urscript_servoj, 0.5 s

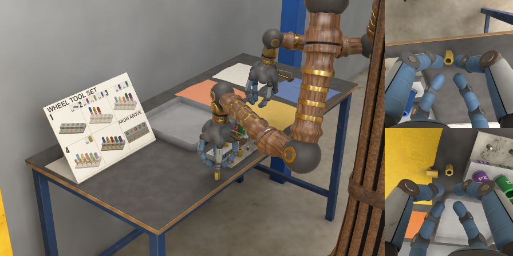R joints 71 36 -109 116 29 -94 -9, 533 -164 134, 15 3 -99, 53 84 11, 30, tips 0 -25 179, 25 0 179, 0 25 178, -25 0 179. L joints -62 -26 46 118 17 -96 -29, 436 255 69, 7 -1 -100, -63 78 -5, 31, tips 0 26 178, 25 0 179, 0 -25 179, -25 0 179. Torso joints 602. Base. Camera -614 1698 1166, 55 -69 -47, -78 -63 0
servoj([1.2417, 0.6262, -1.8961, 2.0285, 0.5011, -1.6375, -0.1586]) # right
rq_move(216) # right
set_thumb([0.000, -0.025, 0.179]) # right
set_index([0.025, 0.000, 0.179]) # right
set_middle([0.000, 0.025, 0.178]) # right
set_ring([-0.025, 0.000, 0.179]) # right
servoj([-1.0785, -0.4463, 0.7963, 2.0660, 0.3028, -1.6680, -0.5054]) # left
rq_move(214) # left
set_thumb([0.000, 0.026, 0.178]) # left
set_index([0.025, 0.000, 0.179]) # left
set_middle([0.000, -0.025, 0.179]) # left
set_ring([-0.025, 0.000, 0.179]) # left
set_torso([0.602])
set_base([0.000, 0.000, 0.0000])

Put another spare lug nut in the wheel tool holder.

rq_move(215) # right
set_ring([-0.025, 0.000, 0.178]) # right
servoj([-1.0786, -0.4468, 0.7908, 2.0535, 0.2975, -1.6527, -0.5065]) # left
set_middle([0.000, -0.025, 0.178]) # left
set_ring([-0.026, 0.000, 0.179]) # left
set_base([0.000, 0.000, 0.0001])
